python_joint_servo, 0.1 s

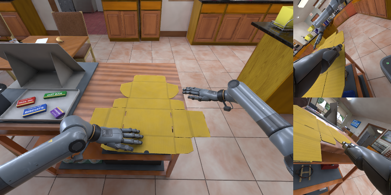R joints 32 50 -26 69 106 -54 -58, 657 -288 819, 13 31 -94, 60 73 32, 28, tips 58 103 74, 33 142 96, 6 153 101, -22 145 97. L joints 2 63 -30 136 69 -53 -28, 388 121 832, 3 -10 -99, -25 96 -10, 28, tips 58 -103 74, 33 -143 97, 6 -153 101, -22 -144 97. Torso joints 641. Base. Head 0 45. Camera 133 1 1398, 71 0 -71, 0 -100 0
right.servo_j([0.562, 0.872, -0.450, 1.209, 1.843, -0.951, -1.014])
right.gripper.move(0.028)
right.move_thumb(0.058, 0.103, 0.074)
right.move_index(0.033, 0.142, 0.096)
right.move_middle(0.006, 0.153, 0.101)
right.move_ring(-0.022, 0.145, 0.097)
left.servo_j([0.031, 1.091, -0.530, 2.379, 1.208, -0.921, -0.480])
left.gripper.move(0.028)
left.move_thumb(0.058, -0.103, 0.074)
left.move_index(0.033, -0.143, 0.097)
left.move_middle(0.006, -0.153, 0.101)
left.move_ring(-0.022, -0.144, 0.097)
torso.move(0.641)
base.move(0.000, 0.000, 0.000)
head.move(0.000, 0.785)

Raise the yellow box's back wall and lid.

right.servo_j([0.570, 0.869, -0.457, 1.201, 1.835, -0.951, -1.014])
right.move_index(0.033, 0.142, 0.097)
right.move_ring(-0.022, 0.145, 0.096)
left.servo_j([0.025, 1.083, -0.550, 2.361, 1.196, -0.911, -0.499])
left.move_middle(0.006, -0.153, 0.102)
